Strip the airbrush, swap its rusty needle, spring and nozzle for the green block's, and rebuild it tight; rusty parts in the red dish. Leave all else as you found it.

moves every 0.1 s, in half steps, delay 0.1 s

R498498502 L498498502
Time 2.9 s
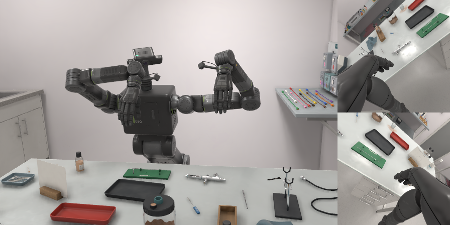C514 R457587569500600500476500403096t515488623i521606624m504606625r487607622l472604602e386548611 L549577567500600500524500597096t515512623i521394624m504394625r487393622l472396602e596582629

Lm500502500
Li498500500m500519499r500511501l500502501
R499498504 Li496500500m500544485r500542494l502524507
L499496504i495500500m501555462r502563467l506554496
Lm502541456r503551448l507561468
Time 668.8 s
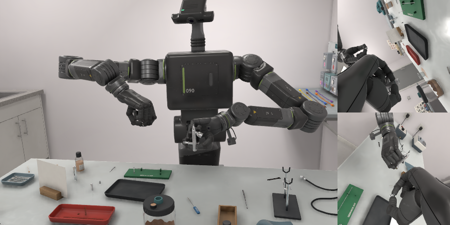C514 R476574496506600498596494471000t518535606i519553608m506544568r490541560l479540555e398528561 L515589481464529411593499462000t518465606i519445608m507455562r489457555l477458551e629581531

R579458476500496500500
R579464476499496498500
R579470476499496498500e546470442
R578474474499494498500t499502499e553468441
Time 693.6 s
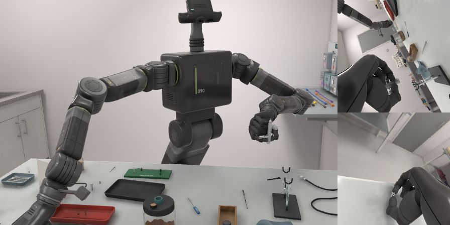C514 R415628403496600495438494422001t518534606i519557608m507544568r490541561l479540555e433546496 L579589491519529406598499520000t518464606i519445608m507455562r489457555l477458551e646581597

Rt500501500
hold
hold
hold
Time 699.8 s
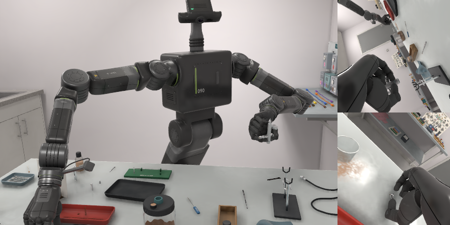C514 R419626419500600494496494400010t517529606i518565607m507544574r490540566l479539560e416540514 L579589491519529406598499520000t518464606i519445608m507455562r489457555l477458551e646581597

R502496502500540500500
R502496500500548500500
R502496500500566502500
R502494502498578502500
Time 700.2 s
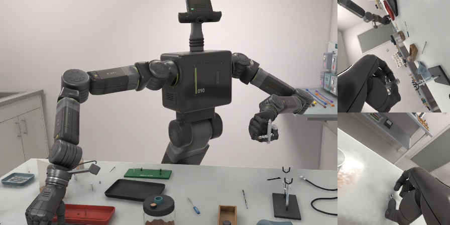C514 R419626420498600495466495406010t517529606i518565607m507544574r490540566l479539560e416541514 L579589491519529406598499520000t518464606i519445608m507455562r489457555l477458551e646581597

R502494502498578500500
R502496502500566500500
R502496502500546500500
R502496502500528500500
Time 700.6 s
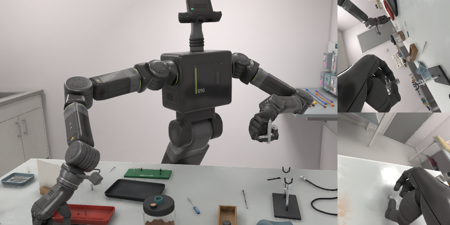C514 R419625420495600496424494435010t517529606i518565607m507544574r490540566l479539560e420547509 L579589491519529406598499520000t518464606i519445608m507455562r489457555l477458551e646581597

hold
hold
hold
R502502502502502500500 Li505521483
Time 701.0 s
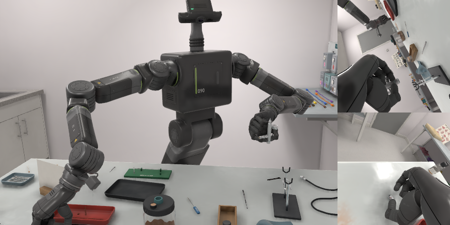C514 R419625420495600496417494445010t517529606i518565607m507544574r490540566l479539560e422549507 L579589491519529406598499520000t518464606i519445608m507455562r489457555l477458551e646581597

R502508502502504500500
R504510503500506500500
R502512502
R502508502500502502500
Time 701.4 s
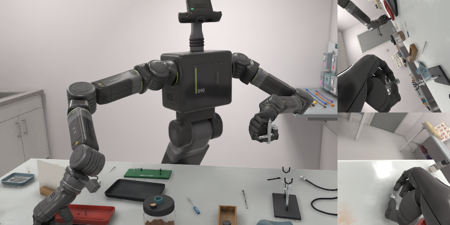C514 R419627420495600497415494448010t517529606i518565607m507544574r490540566l479539560e423550506 L579589491519529406598499520000t518464606i519445608m507455562r489457555l477458551e646581597

R500504502e502512500
Rt500501500
hold
hold
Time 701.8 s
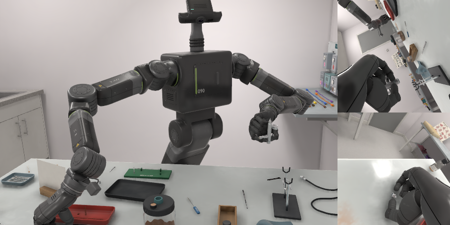C514 R419628420494600497415493448010t517530605i518565607m507544574r490540566l479539560e423552506 L579589491519529406598499520000t518464606i519445608m507455562r489457555l477458551e646581597

Rt500500501
hold
R502500502
R502502502t500499501
hold
Rt500499502
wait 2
R502500502t500504501i500495500
R502498502
hold
